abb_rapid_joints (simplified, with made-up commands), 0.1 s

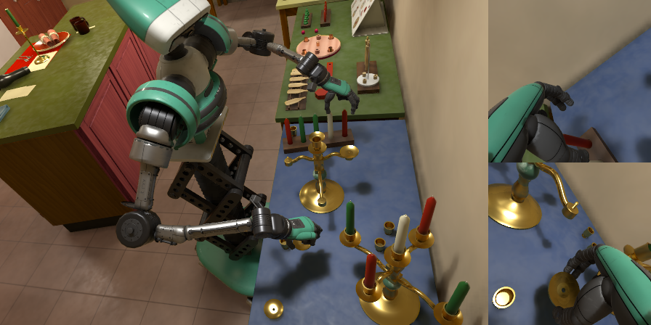R joints -23 51 10 115 65 -54 -26, 374 -329 108, 1 -1 -100, 83 56 0, 51, tips 15 11 124, 24 78 126, 6 77 126, -10 41 57, -22 41 52. L joints 43 51 -54 118 32 -77 56, 481 166 206, 1 0 -100, -100 0 -1, 71, tips 15 -4 125, 24 -89 126, 6 -90 126, -10 -40 66, -21 -39 60. Torso joints 343. Base. Camera 503 -861 1022, -29 65 -70, 96 20 -22
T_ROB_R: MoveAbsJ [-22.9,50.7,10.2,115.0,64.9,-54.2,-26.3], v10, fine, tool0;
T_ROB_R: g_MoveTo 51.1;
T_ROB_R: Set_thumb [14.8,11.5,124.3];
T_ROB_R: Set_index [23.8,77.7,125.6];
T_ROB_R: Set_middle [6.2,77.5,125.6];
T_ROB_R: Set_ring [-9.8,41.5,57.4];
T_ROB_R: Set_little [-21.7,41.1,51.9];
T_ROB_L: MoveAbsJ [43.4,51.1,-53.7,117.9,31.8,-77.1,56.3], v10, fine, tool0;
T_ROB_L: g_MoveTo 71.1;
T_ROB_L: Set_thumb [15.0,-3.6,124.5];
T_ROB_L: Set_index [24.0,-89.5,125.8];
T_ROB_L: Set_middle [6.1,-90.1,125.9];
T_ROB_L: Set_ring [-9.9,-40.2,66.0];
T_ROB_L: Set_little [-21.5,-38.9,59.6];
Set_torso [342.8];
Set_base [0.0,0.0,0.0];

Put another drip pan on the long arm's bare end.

T_ROB_R: MoveAbsJ [-20.0,51.9,11.0,122.9,59.1,-60.0,-11.9], v400, fine, tool0;
T_ROB_R: g_MoveTo 36.2;
T_ROB_R: Set_thumb [15.1,21.1,123.6];
T_ROB_R: Set_index [23.4,73.4,125.3];
T_ROB_R: Set_middle [6.2,73.3,124.7];
T_ROB_R: Set_ring [-9.9,41.6,57.3];
T_ROB_R: Set_little [-21.1,40.4,52.2];
T_ROB_L: Set_thumb [15.1,-4.6,124.5];
T_ROB_L: Set_index [24.0,-89.6,125.8];
T_ROB_L: Set_middle [6.1,-90.3,125.9];
T_ROB_L: Set_ring [-10.0,-40.6,65.5];
T_ROB_L: Set_little [-21.3,-39.4,59.0];
